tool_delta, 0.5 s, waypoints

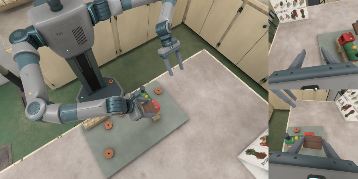R 64 795 304, 62 74 24, 36 0 -93, 79. L 237 785 538, 37 75 -55, -83 0 -55, 71. Base. Camera 1008, -2 88 47, 100 3 0

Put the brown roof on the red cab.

R518476542516500482491 L500500500 B500500500
